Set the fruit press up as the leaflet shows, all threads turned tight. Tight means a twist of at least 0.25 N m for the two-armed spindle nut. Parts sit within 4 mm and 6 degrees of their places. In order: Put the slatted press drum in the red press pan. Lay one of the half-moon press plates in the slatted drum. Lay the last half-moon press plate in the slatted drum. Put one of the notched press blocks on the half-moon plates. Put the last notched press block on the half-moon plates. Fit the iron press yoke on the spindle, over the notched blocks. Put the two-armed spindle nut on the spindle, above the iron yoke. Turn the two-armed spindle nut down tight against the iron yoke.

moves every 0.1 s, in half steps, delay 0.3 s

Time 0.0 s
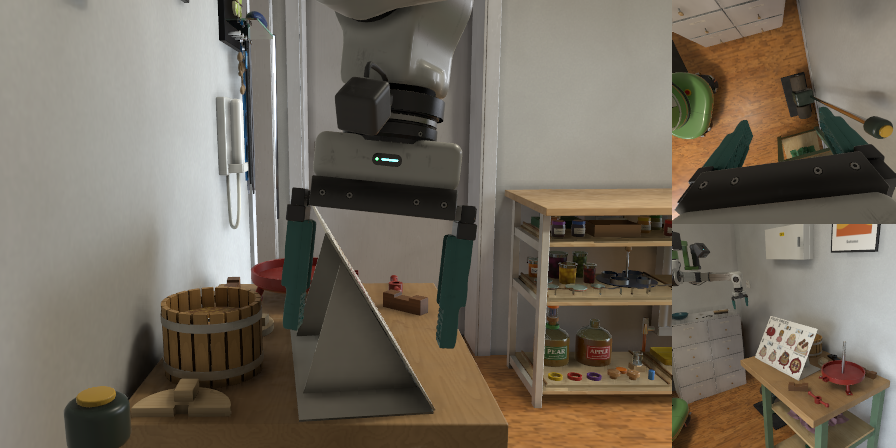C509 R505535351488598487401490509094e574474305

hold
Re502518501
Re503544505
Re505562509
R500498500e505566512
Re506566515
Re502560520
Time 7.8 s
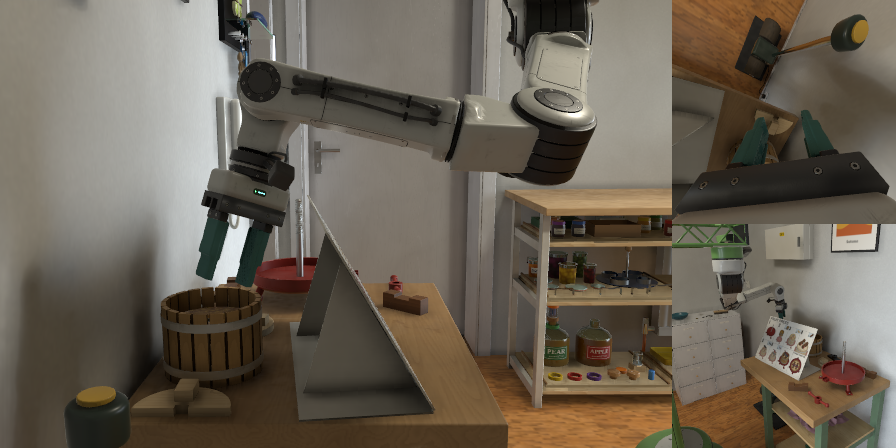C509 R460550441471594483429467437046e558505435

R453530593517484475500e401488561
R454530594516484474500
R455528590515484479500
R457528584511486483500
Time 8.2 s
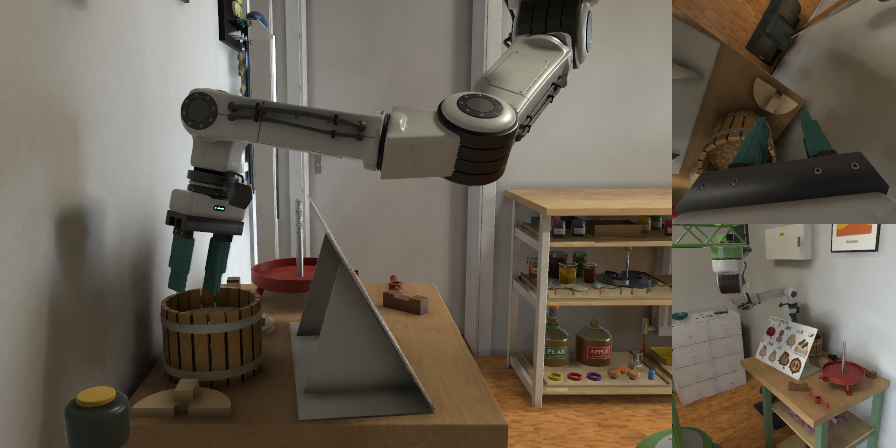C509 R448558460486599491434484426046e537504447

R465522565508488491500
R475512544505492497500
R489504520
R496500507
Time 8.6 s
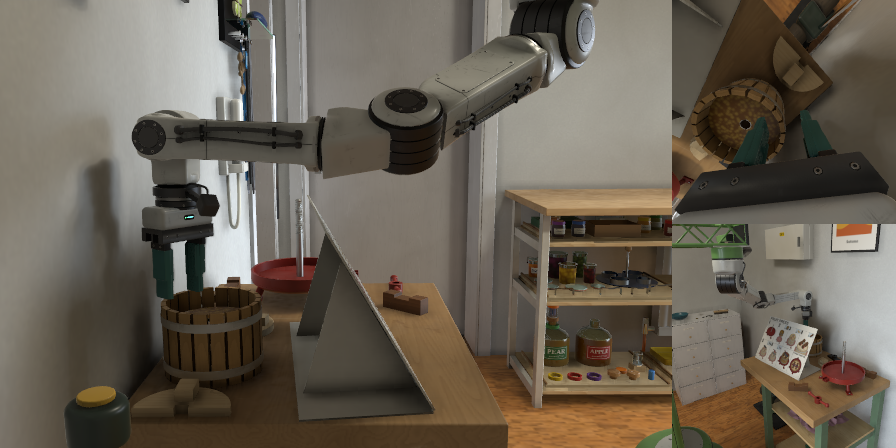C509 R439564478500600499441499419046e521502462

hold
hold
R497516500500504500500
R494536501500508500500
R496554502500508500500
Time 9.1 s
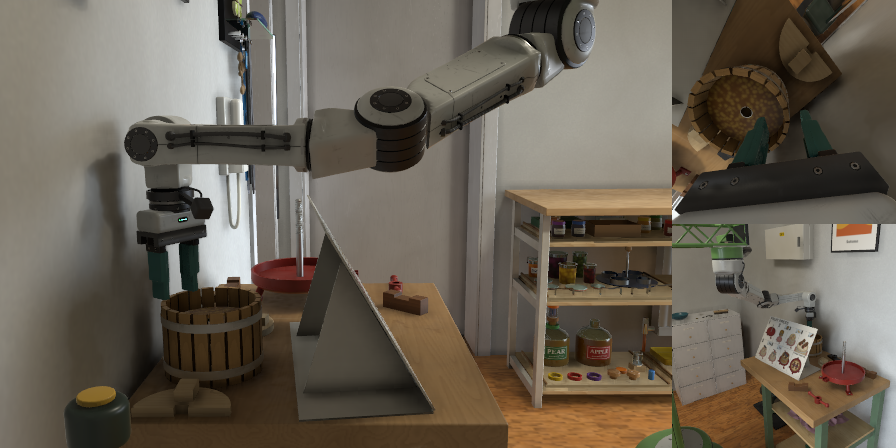C509 R438564481500600500443500418046e519502465

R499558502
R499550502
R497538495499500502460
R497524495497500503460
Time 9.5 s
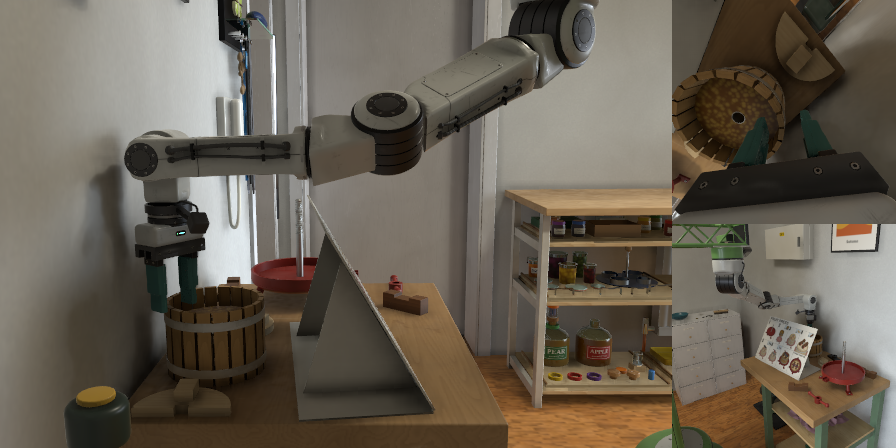C509 R437571481500600501439501420046e518503468

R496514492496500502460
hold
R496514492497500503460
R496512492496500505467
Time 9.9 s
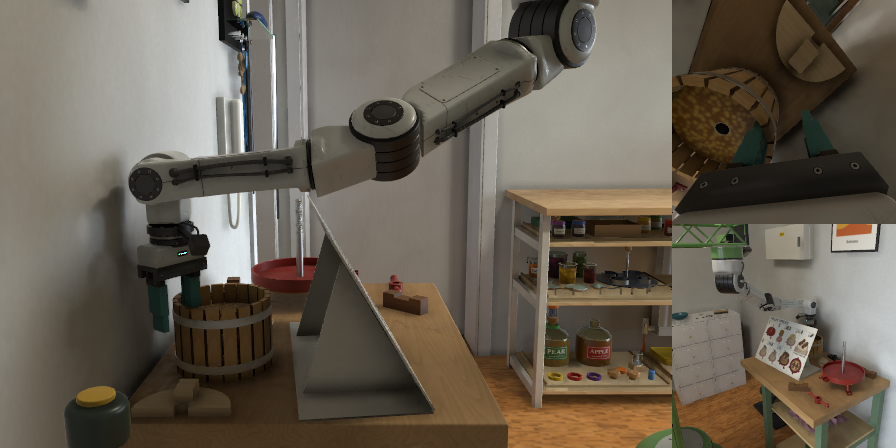C509 R437578482501600501439502421048e518505470

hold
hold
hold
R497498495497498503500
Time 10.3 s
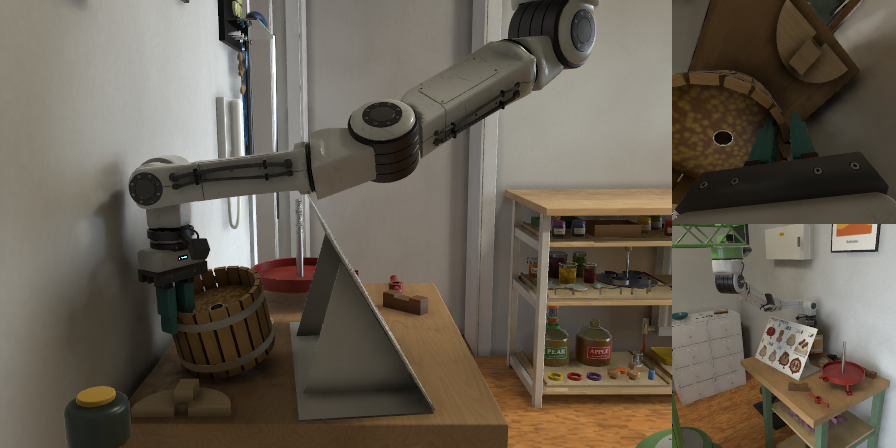C509 R438579482502600501438502421020e518506471

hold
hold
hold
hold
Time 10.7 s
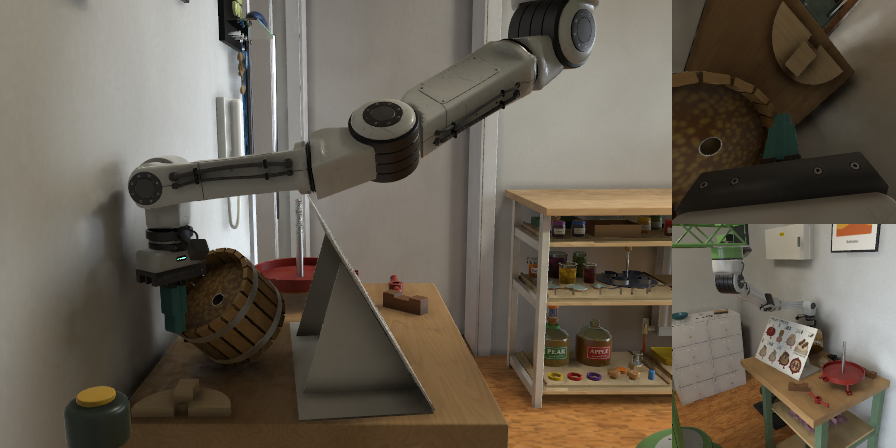C509 R437580481500600500439500421000e518506470

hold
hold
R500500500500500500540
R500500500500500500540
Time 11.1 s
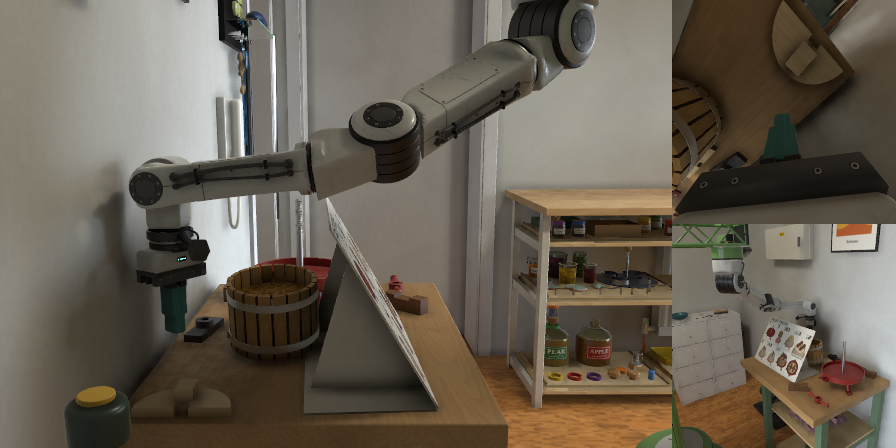C509 R437579481500600500439500421000e518506471

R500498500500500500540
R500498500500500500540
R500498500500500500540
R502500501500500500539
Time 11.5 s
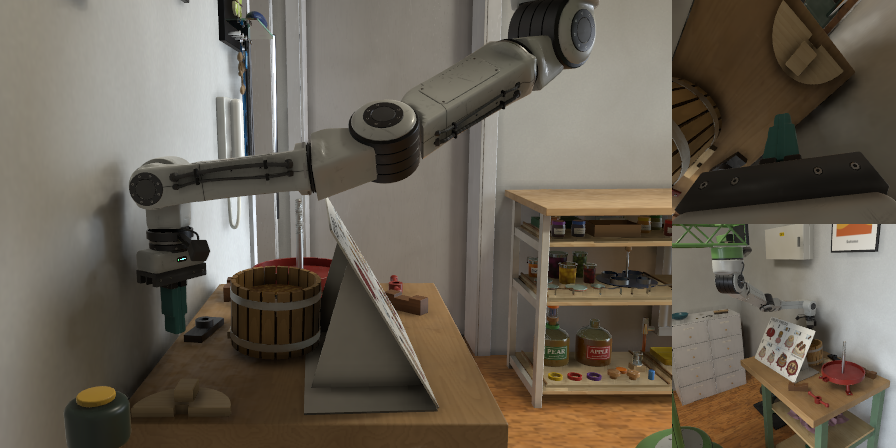C509 R437580481500600500439500421000e518506471

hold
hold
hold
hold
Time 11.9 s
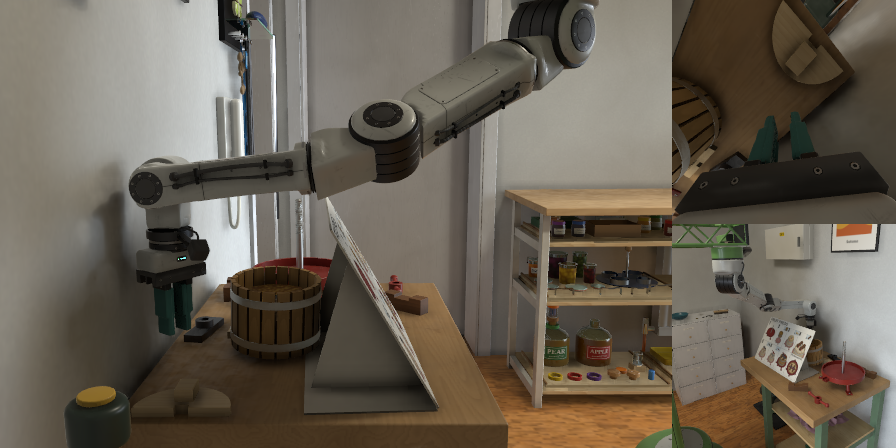C509 R437579481500600500439500421025e518506471

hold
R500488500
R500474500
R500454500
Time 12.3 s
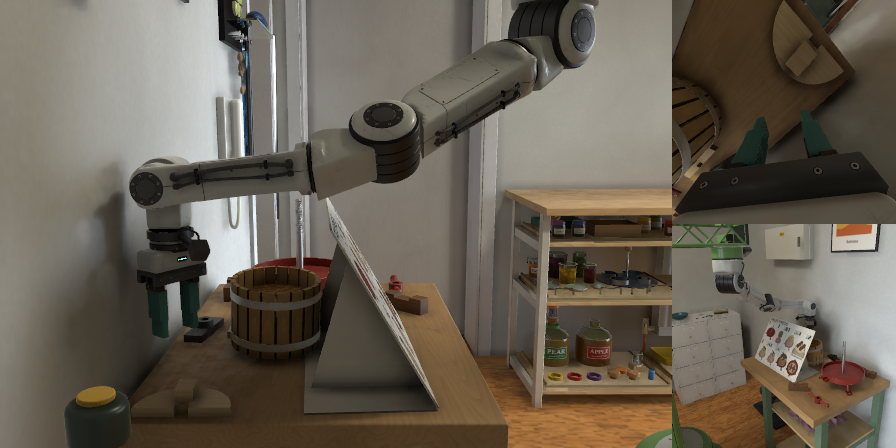C509 R437579481500600500439500421046e518506471

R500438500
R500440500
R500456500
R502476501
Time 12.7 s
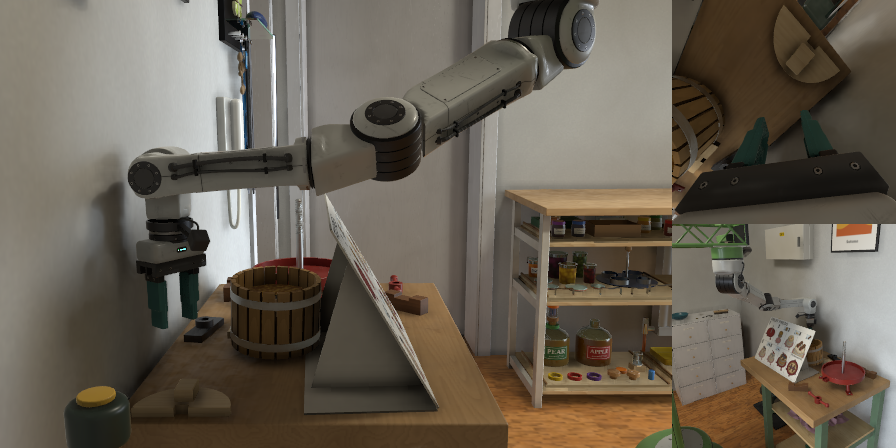C509 R437574481500600500439500421046e518505469

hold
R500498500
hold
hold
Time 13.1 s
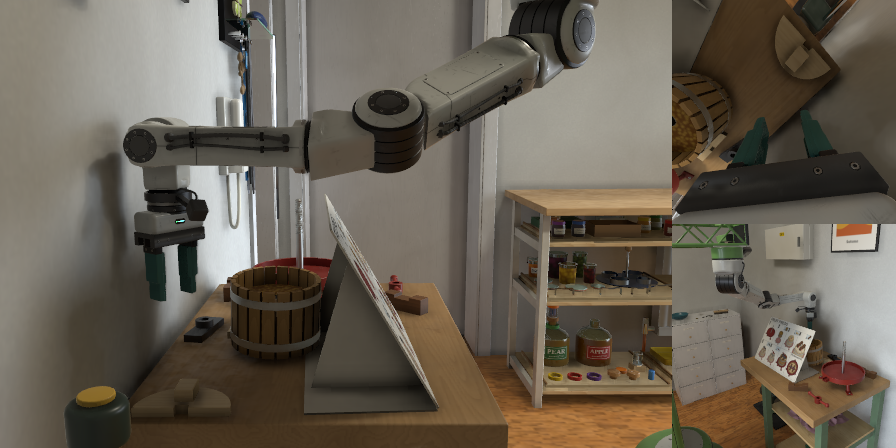C509 R437565481500600500439500421046e518502466

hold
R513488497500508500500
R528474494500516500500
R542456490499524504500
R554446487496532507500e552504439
